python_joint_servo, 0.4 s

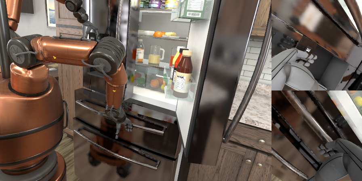R joints 64 63 24 115 -10 -23 -69, 393 -316 738, 0 0 -100, 97 25 0, 81, tips 13 -11 103, 18 89 104, 3 87 106, -11 90 102. L joints -28 10 6 118 -57 43 67, 427 39 1181, 0 0 -100, -100 0 0, 81, tips 13 10 103, 18 -89 104, 3 -89 105, -11 -90 102. Torso joints 170. Camera -184 -948 1270, 68 66 -32, 71 -70 8
right.servo_j([1.120, 1.096, 0.414, 2.001, -0.180, -0.403, -1.199])
right.gripper.move(0.081)
right.move_thumb(0.013, -0.011, 0.103)
right.move_index(0.018, 0.089, 0.104)
right.move_middle(0.003, 0.087, 0.106)
right.move_ring(-0.011, 0.090, 0.102)
left.servo_j([-0.483, 0.172, 0.096, 2.062, -1.000, 0.745, 1.168])
left.gripper.move(0.081)
left.move_thumb(0.013, 0.010, 0.103)
left.move_index(0.018, -0.089, 0.104)
left.move_middle(0.003, -0.089, 0.105)
left.move_ring(-0.011, -0.090, 0.102)
torso.move(0.170)

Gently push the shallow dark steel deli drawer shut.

right.servo_j([1.000, 1.115, 0.393, 1.907, -0.105, -0.369, -1.177])
right.move_thumb(0.013, -0.010, 0.103)
right.move_middle(0.003, 0.091, 0.105)
left.servo_j([-0.482, 0.172, 0.096, 2.061, -0.999, 0.745, 1.167])
